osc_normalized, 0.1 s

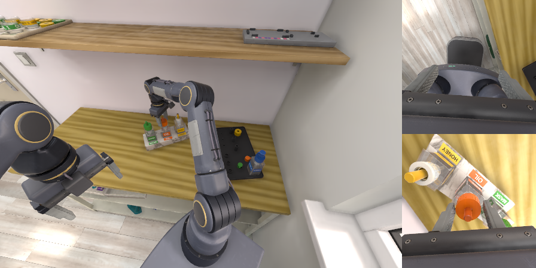R 566 -445 152, 0 0 -100, -22 97 0, 51. L 308 -25 369, 0 0 -100, 0 -100 0, 110. Base. Head -54 47. Camera 20 -66 729, 40 -55 -74, -81 -59 0

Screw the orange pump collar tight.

[0.000, 0.000, 0.000, 0.000, 0.000, 0.000, -0.01, 0.000, 0.000, 0.000, 0.000, 0.000, 0.000, -1.00, 0.000, 0.000, 0.000, 0.000, 0.000]
